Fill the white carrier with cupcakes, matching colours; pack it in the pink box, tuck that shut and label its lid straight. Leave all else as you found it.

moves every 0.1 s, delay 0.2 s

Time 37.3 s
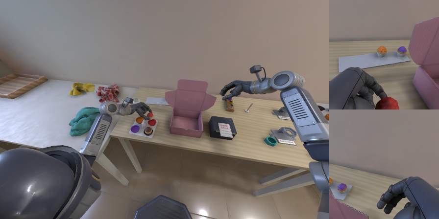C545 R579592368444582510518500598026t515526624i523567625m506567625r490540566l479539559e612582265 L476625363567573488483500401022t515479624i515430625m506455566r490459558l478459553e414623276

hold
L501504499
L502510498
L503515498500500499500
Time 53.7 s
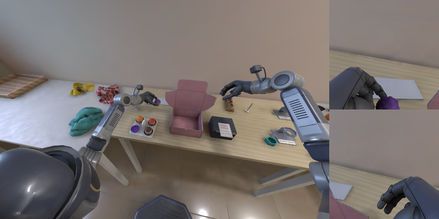C545 R579592368444582510518500598026t515526624i523567625m506567625r490540566l479539559e612582265 L482620384578563506507500400021t515479624i515429625m507456565r490459559l479460553e416621285

L463503460499499500500e506516459
L464506459e512516460
L465508459500500500500
L468510462500499500500e533517471
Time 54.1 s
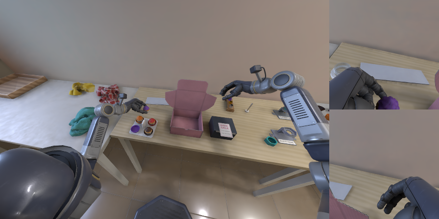C545 R579592368444582510518500598026t515526624i523567625m506567625r490540566l479539559e612582265 L465621367577563508511500401021t515479624i515429625m507456565r490459559l479460553e420629266

L473510466e541515482
L481509475e533510492
L488507485500500500500e520505497
L494504493e508502499
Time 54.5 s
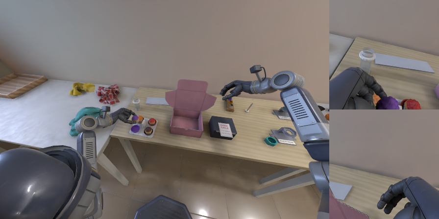C545 R579592368444582510518500598026t515526624i523567625m506567625r490540566l479539559e612582266 L453624351577563510513500401021t515479624i515429625m507456565r490459559l479460553e435635257

L498501497e501500501
L499500498499501500500
L500500499
hold
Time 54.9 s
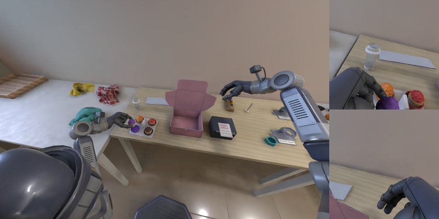C545 R579592368444582510518500598026t515526624i523567625m506567625r490540566l479539559e612582265 L450626349577563510513500401021t515479624i515429625m507456565r490459559l479460553e438636256

hold
hold
L500500499
L500501499
hold
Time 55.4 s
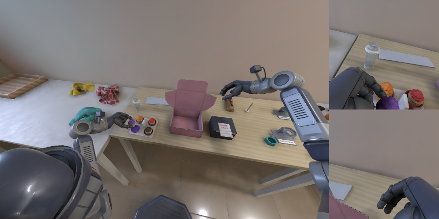C545 R579592368444582510518500598026t515526624i523567625m506567625r490540566l479539559e612582265 L450626349577563509512499401021t515479624i515429625m507456565r490459559l479460553e437636256

hold
hold
L501503500
L503508500501500500500
L504514500e516503499
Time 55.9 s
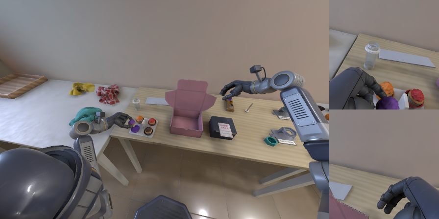C545 R579592368444582510518500598026t515526624i523567625m506567625r490540566l479539559e612582265 L450626349577563509512500401021t515479624i515429625m507456565r490459559l479460553e438636256

L504518500
L503518500500500501500
L501515500
L500511499
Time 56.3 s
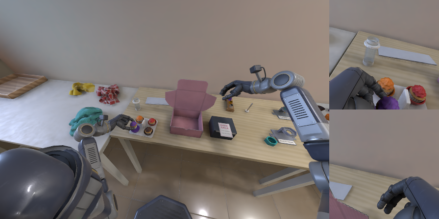C545 R579592368444582510518500598026t515526624i523567625m506567625r490540566l479539559e612582265 L452633349577563510512500401021t515479624i515429625m507456565r490459559l479460553e444637255

L499507499
hold
L500501499
hold
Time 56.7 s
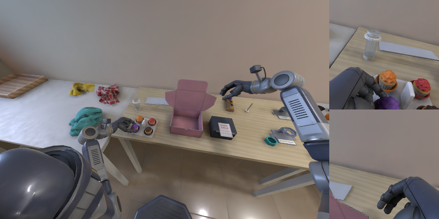C545 R579592368444582510518500598026t515526624i523567625m506567625r490540566l479539559e612582265 L452638349577563510512500401021t515479624i515429625m507456565r490459559l479460553e446637254

hold
L500499499r500499499l500499500
L500498499t500498500i500501500l500499500
Lt500501500i500499500r500501500l500501500
L499497499t500502500i500498500r500501501l500501500
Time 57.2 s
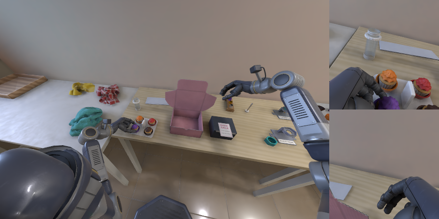C545 R579592368444582510518500598026t515526624i523567625m506567625r490540566l479539559e612582265 L452638349577563510512500401021t515479624i515429625m507456565r490458559l479459553e447637254

L498495499t500504500i500497500
L497491499t500505500i500496500
L494482501t500512500i500488500m500500504r500500502l500500502
L493474505500501501500t500519500i500480500m500500506l501501503
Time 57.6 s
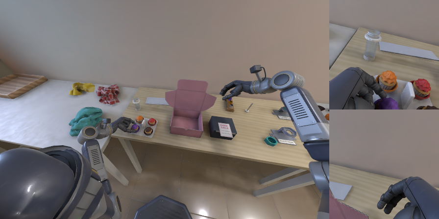C545 R579592368444582510518500598026t515526624i523567625m506567625r490540566l479539559e612582265 L452636349577563510512500401025t514482624i515426625m507456565r490459559l478460553e445637255

L501473518500501505500t501521500i500478500m500500506l501502503
L511477532499502509500t501518499i501483499m500500505r500500502l501501503
L518482541499502511500t501513498i501488498r500500502
L520485544500502511500t500507499m500500502r500500502e463476544
